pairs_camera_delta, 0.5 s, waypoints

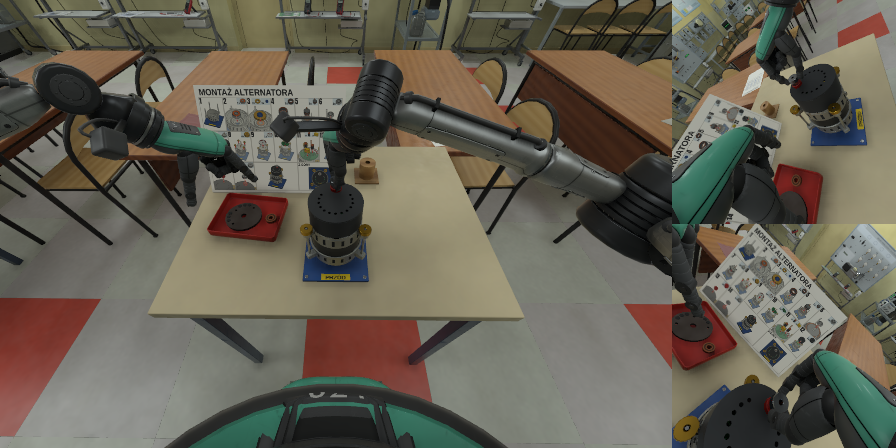R 0 -90 482, -1 62 78, -25 -76 60, 9, tips 17 29 124, 16 62 125, 6 45 62, -10 43 56, -22 42 51. L -211 -67 456, 0 63 77, -83 43 -35, 72, tips 15 12 123, 15 -105 124, 6 -43 74, -10 -40 66, -22 -39 59. Base. Head 0 48. Camera 1366, 0 -63 -78

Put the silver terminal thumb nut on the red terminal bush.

R: position x=+1 y=-3 z=-3 rotation rx=+0.0 ry=+3.2 rz=+3.4 grip=-9 thumb thumb_x=+0 thumb_y=+13 thumb_z=-4 index index_x=+2 index_y=-13 index_z=-4 middle middle_x=+0 middle_y=+0 middle_z=+0 ring ring_x=+0 ring_y=-1 ring_z=+0 little little_x=+0 little_y=+0 little_z=+0 | L: position x=+0 y=+0 z=+0 grip=-1 thumb thumb_x=+0 thumb_y=+0 thumb_z=+0 index index_x=+0 index_y=+0 index_z=+0 middle middle_x=+0 middle_y=+0 middle_z=-1 ring ring_x=+0 ring_y=+0 ring_z=+0 little little_x=+0 little_y=+0 little_z=-1 | base forward=+0 left=+0 turn_left=+0.0
